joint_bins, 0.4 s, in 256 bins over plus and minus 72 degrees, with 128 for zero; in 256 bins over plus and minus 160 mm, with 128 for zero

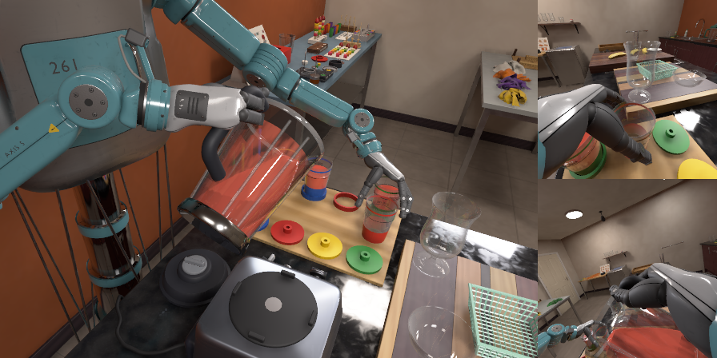R joints 39 18 -44 113 35 -47 74, 462 76 425, 2 90 -43, 97 8 21, 0, tips 45 53 117, 21 40 66, 5 40 65. L joints 36 35 -17 32 94 -40 -22, 566 430 100, 21 -58 -79, -94 -34 0, 92, tips 15 7 124, 22 -100 125, 4 -100 125. Torso joints 570. Base. Camera 793 -310 651, -51 65 -56, 76 64 5

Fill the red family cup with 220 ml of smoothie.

128 128 128 128 128 128 128 0 128 128 128 128 128 128 128 128 128 128 128 128 128 128 128 128 176 128 118 128 128 139 128 128 140 128 128 128 128 128
